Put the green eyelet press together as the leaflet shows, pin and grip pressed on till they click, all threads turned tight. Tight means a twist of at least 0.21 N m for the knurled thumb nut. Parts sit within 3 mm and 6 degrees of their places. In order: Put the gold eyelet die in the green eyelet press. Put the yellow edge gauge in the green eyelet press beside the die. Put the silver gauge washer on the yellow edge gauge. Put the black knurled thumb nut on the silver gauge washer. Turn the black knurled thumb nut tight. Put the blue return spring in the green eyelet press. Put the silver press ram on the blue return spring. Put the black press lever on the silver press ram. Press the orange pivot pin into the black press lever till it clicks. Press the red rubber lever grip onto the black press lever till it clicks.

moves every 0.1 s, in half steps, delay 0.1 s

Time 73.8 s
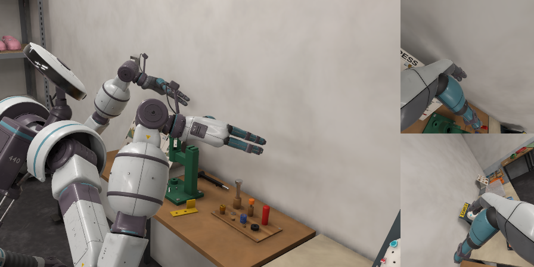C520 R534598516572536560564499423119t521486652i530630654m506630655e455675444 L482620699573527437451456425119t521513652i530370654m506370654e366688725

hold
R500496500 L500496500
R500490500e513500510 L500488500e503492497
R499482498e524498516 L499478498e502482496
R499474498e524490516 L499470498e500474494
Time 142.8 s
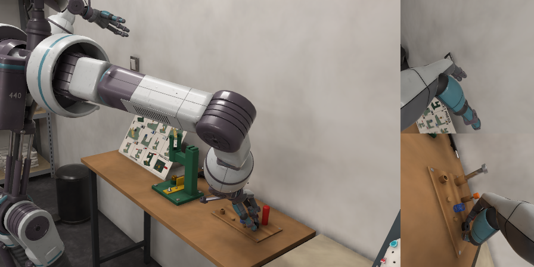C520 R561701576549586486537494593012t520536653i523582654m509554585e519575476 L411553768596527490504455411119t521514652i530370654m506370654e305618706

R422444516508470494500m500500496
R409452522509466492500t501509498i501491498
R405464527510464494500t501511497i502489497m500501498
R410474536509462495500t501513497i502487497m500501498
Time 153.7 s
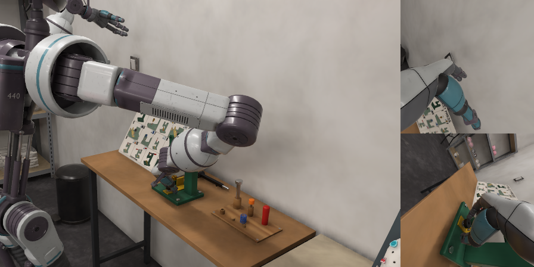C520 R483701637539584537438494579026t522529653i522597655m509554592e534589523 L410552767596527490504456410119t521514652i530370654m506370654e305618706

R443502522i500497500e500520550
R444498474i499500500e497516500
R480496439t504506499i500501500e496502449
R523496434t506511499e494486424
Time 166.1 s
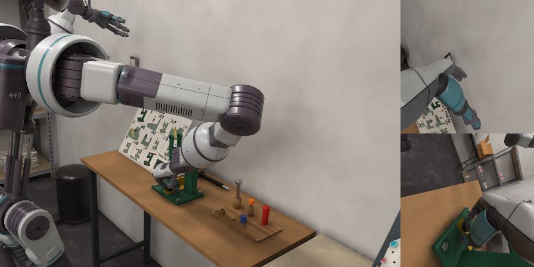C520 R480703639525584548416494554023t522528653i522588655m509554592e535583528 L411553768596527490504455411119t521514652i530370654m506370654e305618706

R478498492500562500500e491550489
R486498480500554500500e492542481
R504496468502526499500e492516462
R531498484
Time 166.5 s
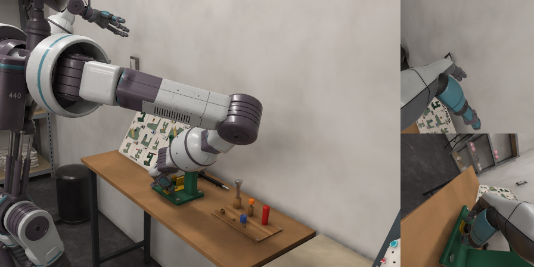C520 R478702637538585537437495577023t522528653i522588655m509554592e534590526 L411553768596527490504455411119t521514652i530370654m506370654e305618706

R551500520
R534502553i499493499
R493504569i499487498
R450504537i500493499e503518563
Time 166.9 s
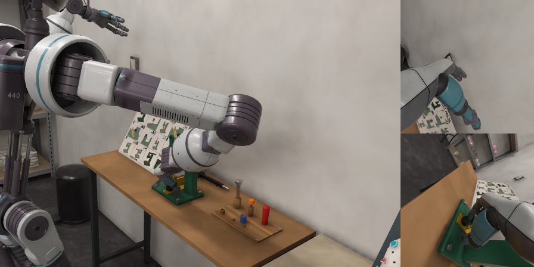C520 R484702641540584537439494579024t522528653i522590655m509554592e534591529 L410552767596527490504456410119t521514652i530370654m506370654e305618706

R438500489i500499500e498516520
R467496449i500501500e496506464
R510494428t506509500i500502500e494490424
R549498459t503507500e498480439
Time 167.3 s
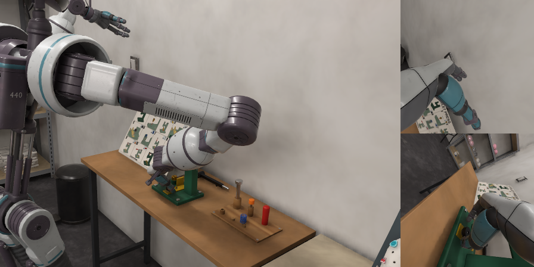C520 R476702640540584536439495579028t519523653i522587654m509554592e534592529 L411553769596527490503455411119t521514652i530370654m506370654e305618706

R562500511t501502500e501482486
R542504543t499500500i499495500
R514504548t499499500i498490500
R481506518498476501500i500489499
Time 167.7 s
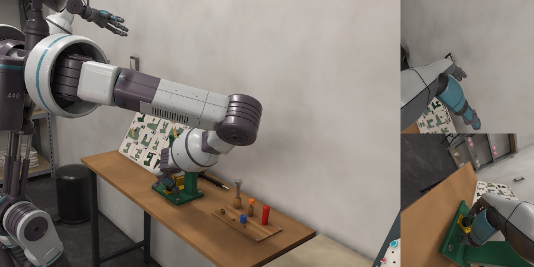C520 R484701638540584537438494578026t522529653i522595655m509554592e534589524 L410552767596527490504456410119t521514652i530370654m506370654e305618706

R481500493500440500500i500498500
R491496484500440500500i500501500
R497498490498468501500
R499502498498490501500
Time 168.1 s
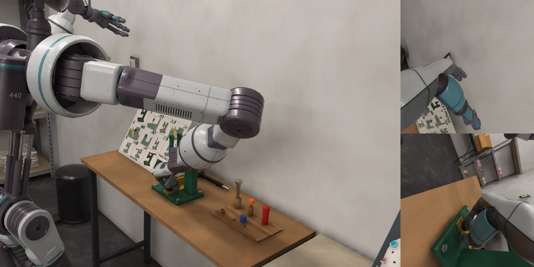C520 R481702639527584547418495557022t521528653i522587655m509554592e535584527 L411552768596527490503456410119t521514652i530370654m506370654e305618706

hold
hold
hold
hold
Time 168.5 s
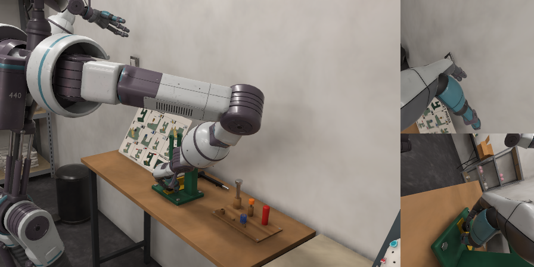C520 R480703639525585547415495553023t521528653i522588655m509554592e535583528 L411553768596527490504455411119t521514652i530370654m506370654e305618706

hold
Rt500501500i500499500
R498498501500502500500t500504500i500496500
R497498500t500505500i500495500
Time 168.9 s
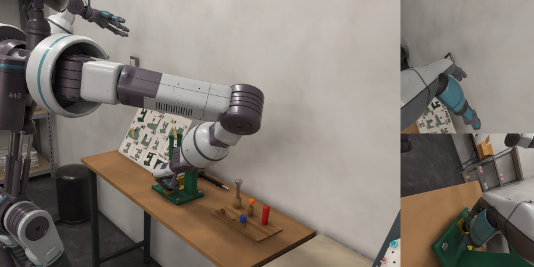C520 R480703639525585547415495553023t521528653i522588655m509554592e535583528 L411553768596527490504455411119t521514652i530370654m506370654e305618706

R499498498500504500500t500505500i501494500
Rt500504500i501494500
R499500498500502500500t500504500i500499500
R499500498500502500500t500501500
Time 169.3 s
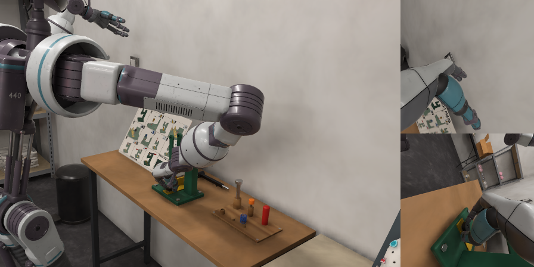C520 R480702639526585547417495555015t522534653i523584655m509554592e535583528 L411553768596527490504455411119t521514652i530370654m506370654e305618706

R500500500500504500500t501510497i502486496m500500499
Rt502521493i504474492m500500496
R500500500500502500500t503530490i506466488
R500500500500506500500t503529490m500500496
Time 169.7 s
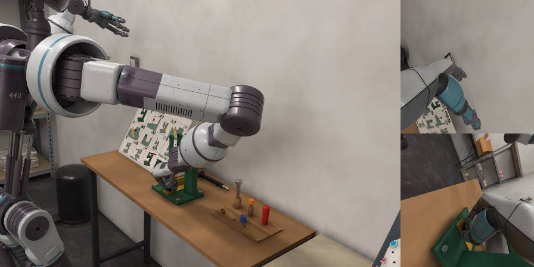C520 R480702639527585546418495557012t522536653i523582655m509554591e535584528 L411553768596527490504455411119t521514652i530370654m506370654e305618706

R499500498501518502500i505468488m500500496
R497500500500532500500m500500496e494526490
R497502500502538499500m500500496
R497500503502540499500e494532502
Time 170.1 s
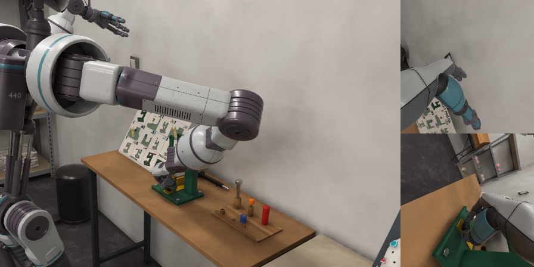C520 R480702639532585543426494567011t520536653i524581655m509554585e534587526 L411553768596527490504455411119t521514652i530370654m506370654e305618706

R498500501502540499500t506530490i504470489m500500496
R500500503502540499500
R500500503499540498500t509530489m500501497
R501500502499542498500e495532531
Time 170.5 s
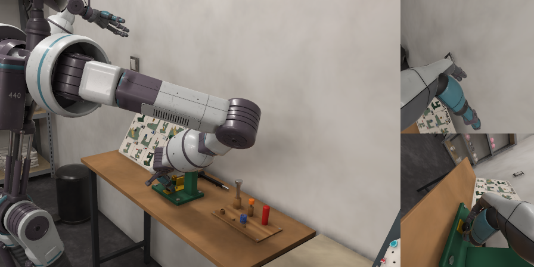C520 R479702639542585533447494585011t518536653i523580654m509554581e533594527 L411553768596527490504455411119t521514652i530370654m506370654e305618706

R503500503500542497500
R503500503502542499500
R501500502502542499500
R501500502500542497500e489538546
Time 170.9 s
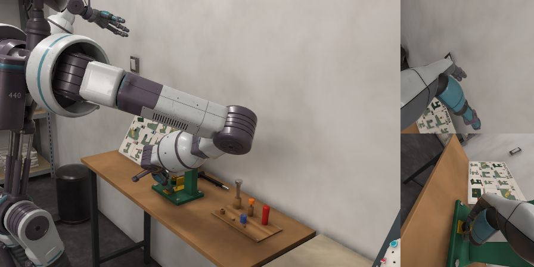C520 R479702640550585517477493597012t518536653i523580654m509555579e531603535 L411553768596527490504455411119t521514652i530370654m506370654e305618706

R501500502499542498500
R503500503499544498500t511530489i505471489
R501500502499544498500e484540550
R503500500499540498500
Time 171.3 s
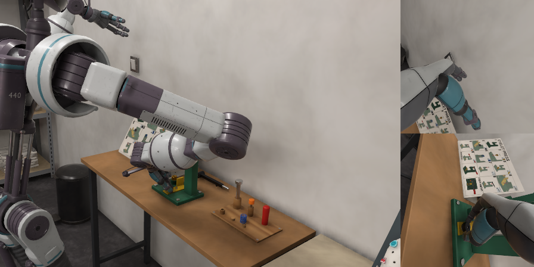C520 R479702640553585502506493600012t517535653i523580654m509555579e529611545 L411553768596527490504455411119t521514652i530370654m506370654e305618706

R502500499499528498500
Rt513531489i505472490
hold
hold
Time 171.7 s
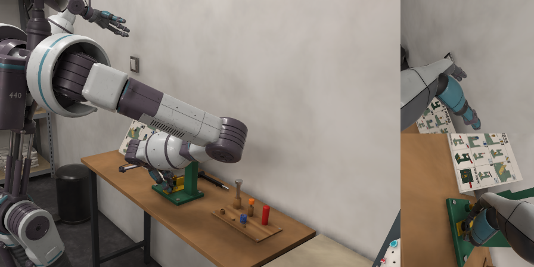C520 R480702640553585494521494598011t518536652i524580654m509555579e527613548 L411553768596527490504455411119t521514652i530370654m506370654e305618706

Rt508523493i502478493
R493502498500502500500t502508498i499492498
R494502500500504500500t500499500i499500500
hold
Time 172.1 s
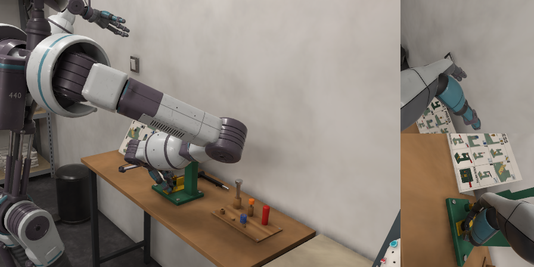C520 R480702640554584494522493597012t519536652i524581655m509555579e527614548 L411553768596527490504455411119t521514652i530370654m506370654e305618706

R497500500500504500500t502499500i501500500
R497500500500498500500
R499500496499468498500t500497500i500501499e515468469
R501500492499434498500t501494500i499504499m500499504
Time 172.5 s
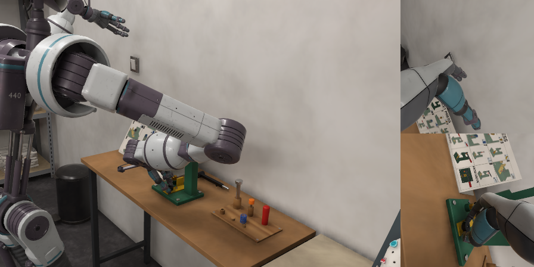C520 R480702639553584494523493597015t519534652i524584655m509555579e527615548 L411553768596527490504455411119t521514652i530370654m506370654e305618706

R504498489500418500500t502493500i498505499m500499508e530418412
R502498487500414503500t502497500i498504500m500499509e525416411
R505498490500414503500t501500501i499500501m500500507e518418422
R508500491500412503500m500500505e512422440
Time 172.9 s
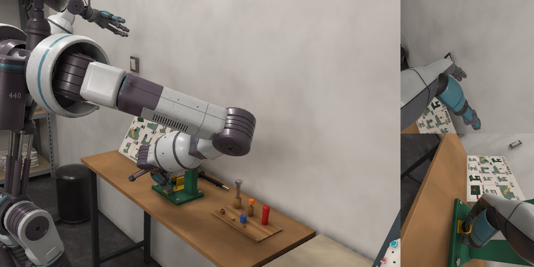C520 R480702639551583521470495595023t521528653i523588654m509554587e532600534 L411553768596527490503455411119t521514652i530370654m506370654e305618706

R509500492498412504500
R510500494498420504500m500500502
R509498498498450504500
R504500499497480503500
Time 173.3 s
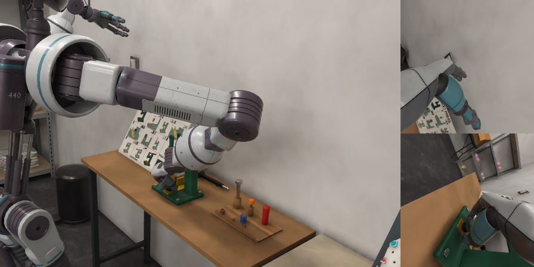C520 R480702639528584547418495557022t521529653i522587655m509554592e535584527 L411553768596527490504455411119t521514652i530370654m506370654e305618706

hold
hold
R500500500500502500500t500503500i500496500
R500500500t501506500i501493500
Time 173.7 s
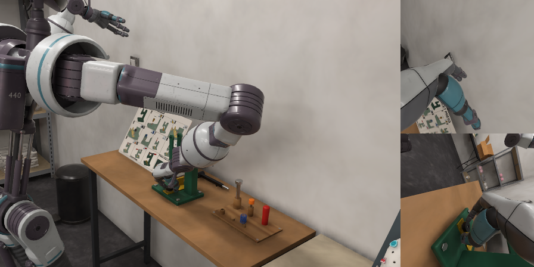C520 R480702639525584547416495553022t521529653i522587655m509554592e535583528 L411553768596527490504455411119t521514652i530370654m506370654e305618706

R500500500500502500500i501493500
R500500500500504500500t500505500i500498500
Rt500505500i500499499
R500500500500502500500t500505499i501490498
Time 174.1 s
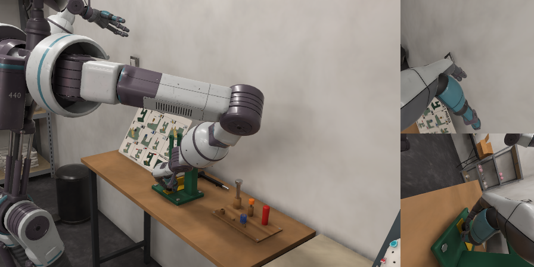C520 R480702639526584547417495555014t521534654i523584656m509554592e535583527 L411553768596527490504455411119t521514652i530370654m506370654e305618706

R500500500500502500500t502516495i504477494m500500497
R500500500500504500500t503527491i505467489m500499496
Rt503530489i505466487m500500496
R503500500500506500500m500500496
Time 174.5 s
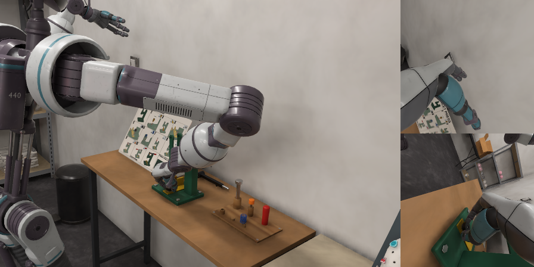C520 R480702639527584546418495557011t521536653i523581655m509554590e535584527 L411553768596527490504455411119t521514652i530370654m506370654e305618706

R501500502500518500500t504529489m500500496
R500500503500532500500m500500496
R500500503502540499500m500500496
R501500504502542499500e493536498
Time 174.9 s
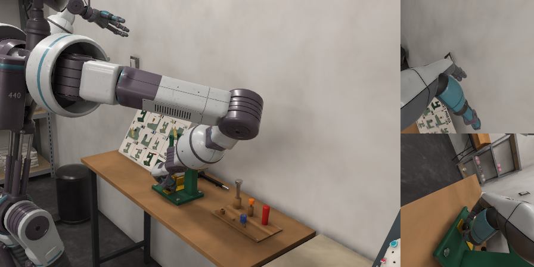C520 R479702639532585543425495566011t521536653i523581655m509554585e534587526 L411553768596527490504455411119t521514652i530370654m506370654e305618706

R500500503502540499500i506468488m500500496
R500500503502540499500
R500500503502542499500e496534519
R500500500500542500500t508530489m500502499
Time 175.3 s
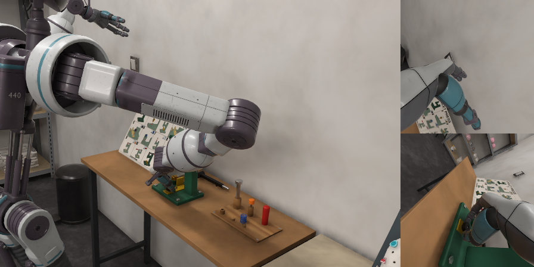C520 R480702639543584532447494585011t518536653i526580655m509554580e533594527 L411553768596527490504455411119t521514652i530370654m506370654e305618706

R501500502499542498500
R501502502500542497500
R501502502500542497500t512531489e492538543
R504502502500544497500
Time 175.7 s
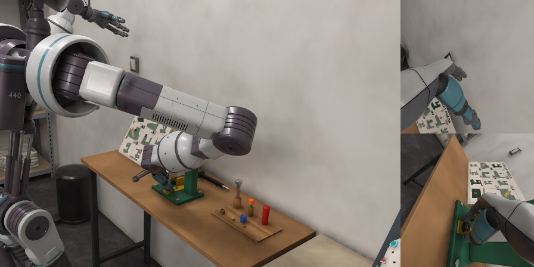C520 R479702639549585520473493596011t517536653i528579655m509556579e532602533 L411553768596527490504455411119t521514652i530370654m506370654e305618706

R507502505497544497500
R510502505497542497500
R514502504499542496500e485536547
R515504503500542497500t504527490e485532544
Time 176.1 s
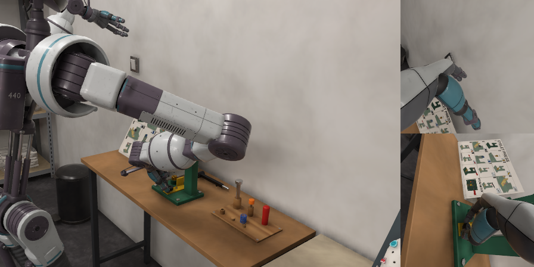C520 R478702639553585504502494600008t524539652i528577655m509556579e529610542 L410553768596527490504455411119t521514652i530370654m506370654e305618706

R517504501500528497500
R519504497t497522492
hold
hold
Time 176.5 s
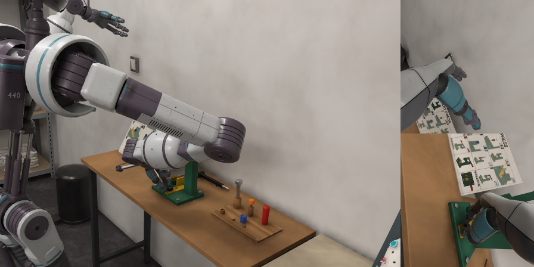C520 R477702640553585495520493598001t529544651i528574654m509556579e527614548 L410553768596527490504455411119t521514652i530370654m506370654e305618706

R522504495500506497500t497516494i500480492
Rt499505498i499493498
R522504495497506497500t500499500i500501500
R522504495497506497500
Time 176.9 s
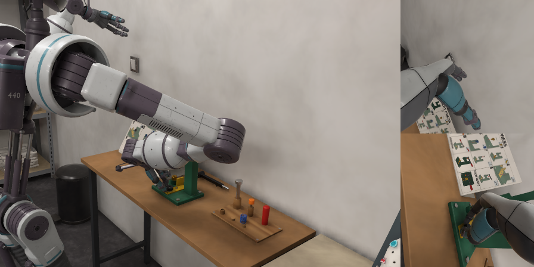C520 R477702640553585495521493598002t528543651i528574654m509556579e527615549 L410553768596527490504455411119t521514652i530370654m506370654e305618706

hold
R518504493500500497500t498500500i499499500
R515506493499474498500t497498500i500499499
R514506491499444498500t493491501i498504499m500499504e525444434
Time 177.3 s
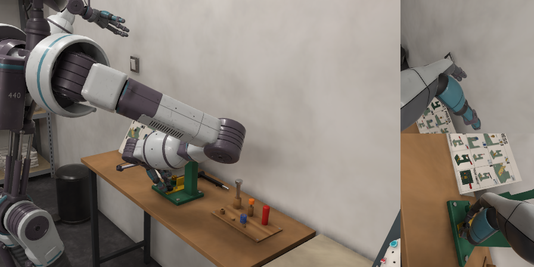C520 R478702640553585494522493597007t532541651i529580655m509556579e527615549 L411553768596527490503455411119t521514652i530370654m506370654e305618706

R514506488502428499500t490488501i497506499m500500507e528428416
R514506488502424499500t487488502i496507500m500500507e524426414
R512506490500422500500i496504500m499500507e517428421
R508498491500422503500t498499501m499499506e514428433
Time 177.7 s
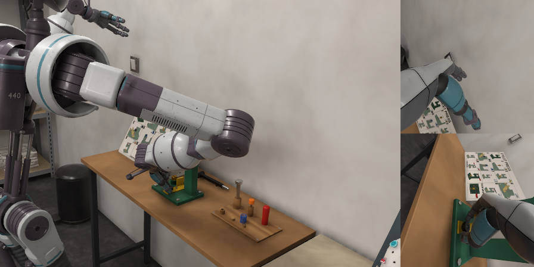C520 R480702639552584517477494597022t522529652i525586654m509555585e532602535 L411553768596527490503455411119t521514652i530370654m506370654e305618706

R506496492500422503500t502502500i498500500m500499505e511432451
R506500492500428503500m500500502e510440478
R506498498500454503500m500500502e506458495
Rt501501500
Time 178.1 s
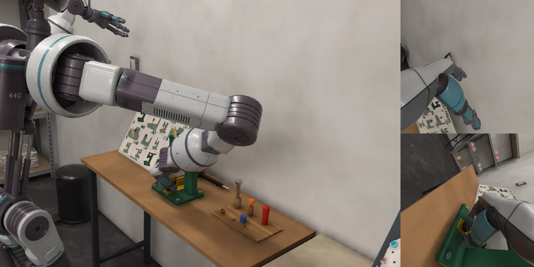C520 R480702639534584543426495567023t521528653i522588654m508554592e534587525 L411552768596527490503456411119t521514652i530370654m506370654e305618706

hold
hold
Rt500501500
R500498500500502500500t500504500i500497500
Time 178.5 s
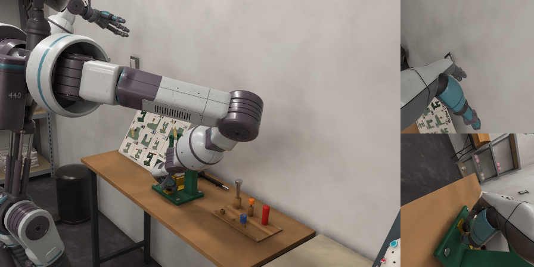C520 R480702639531584544424494565022t521529653i522588654m508554593e534587526 L411553768596527490504455411119t521514652i530370654m506370654e305618706

Rt500504500
R500500500500502500500t500504500i500497500
R501500502500504500500t500504500i500497500
Rt500504500i501497500
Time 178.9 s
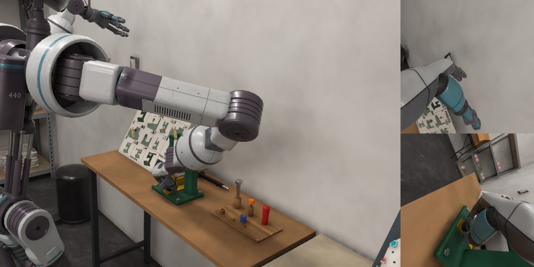C520 R480702639532584543425494566017t522533653i522586654m508554593e534587526 L411553768596527490504455411119t521514652i530370654m506370654e305618706

R500500500500502500500t500503500i500501500
R499500498500502500500t500499500i500501500
R499500498500504500500t500510498i501489498m500500498
R500500500500506500500t502521493i503477494m500499496
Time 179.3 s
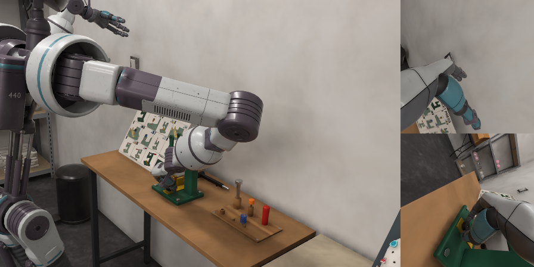C520 R480702639533584543426495567015t522535653i523586655m508554593e534587525 L411553768596527490504455411119t521514652i530370654m506370654e305618706

R498500501500518500500t503529489i505470490
R497500503500532500500t503528490m500500496
R497500503500538500500t503528490i504471490m500500496
R497500503502540499500i504471490m500500496
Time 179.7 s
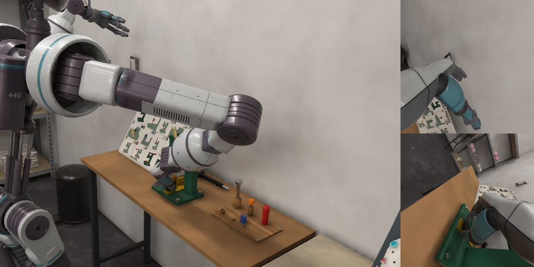C520 R480702639538585538436494577010t520538652i524582654m508554589e534591525 L411553768596527490504455411119t521514652i530370654m506370654e305618706

R498500504502540499500t506529489m500500496e495534522
R500498503502542499500
R501498504502542499500t509530489i503473490m500500496
R501500504499542498500
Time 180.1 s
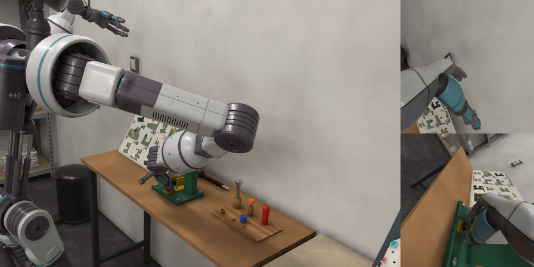C520 R479702639547585525464493593010t516537652i525581654m509554583e532600530 L411553768596527490504455411119t521514652i530370654m506370654e305618706

R503500503499542498500t512531489i503474491m500501497e492534546
R493500501499540498500
R493500501499540498500
R493500501499542498500m500501499
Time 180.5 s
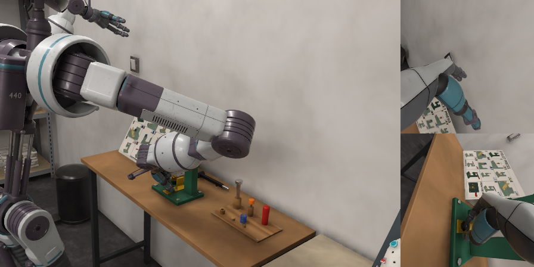C520 R481702640552585510492493599010t517538652i523581654m509555580e530607539 L411553768596527490504455411119t521514652i530370654m506370654e305618706

R491500502499542498500e483542551
R487498503500538500500e483538554
R487498503500524500500t511527490
hold
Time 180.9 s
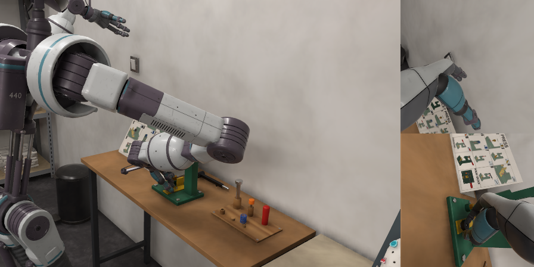C520 R482702639553585496518493598008t517540652i523581654m509556579e528613545 L411553768596527490504456411119t521514652i530370654m506370654e305618706

hold
Rt513528490
Rt510521493i503481494
Rt504507498i501493498
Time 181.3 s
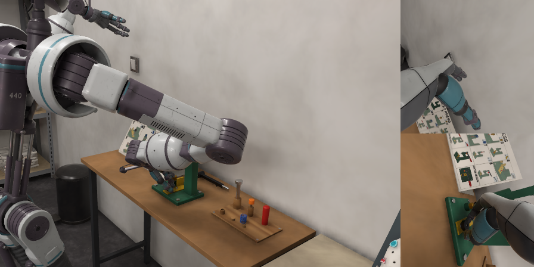C520 R481702639554584494521493597008t517540652i523581654m509556579e527614547 L411553768596527490504455411119t521514652i530370654m506370654e305618706

R487498500500502500500t500499500i500501500
R490498501500504500500
hold
R496500501498502501500t501500500i500499500
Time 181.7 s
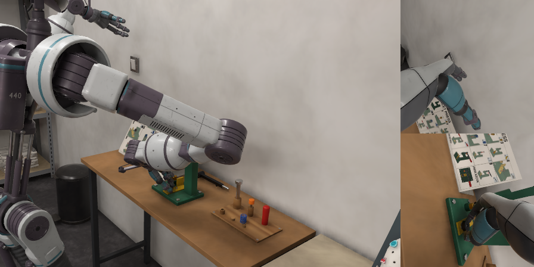C520 R480702639553584494523493597012t516537652i523584654m509556579e527615548 L411553768596527490504455411119t521514652i530370654m506370654e305618706

R497500500498498501500t501498500i500501500
R499500498499470498500t503493500i500504500m500499504
R499500496499440498500t504491500i499506500m500500507e522444439
R501500492500426500500t504493500m500500507
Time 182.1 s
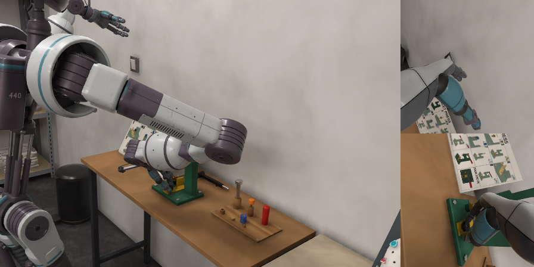C520 R480702639554584497516494599016t517534652i523586654m509555580e528613546 L411553768596527490504455411119t521514652i530370654m506370654e305618706

R502500487501424502500t503498501i500501501m500500507e523424418
R502502487500422503500m500499506e518426425
R505500490500422503500i500497500m500500503e514430436
R506498492500422503500m500500503e511432454
